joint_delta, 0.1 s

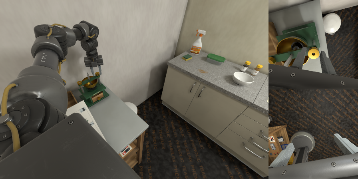R joints 129 42 -126 101 -77 26 143, 516 -366 1166, 0 0 -100, 0 -100 0, 110. L joints 102 67 -117 52 -80 13 133, 451 711 1012, 0 0 -100, 84 -54 -1, 38. Torso joints 821. Base. Head 42 44. Camera 111 55 1521, 53 48 -70, 67 -74 0

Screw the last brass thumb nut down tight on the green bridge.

R499501500502501499501500 L474504551492484475706483 B500500500
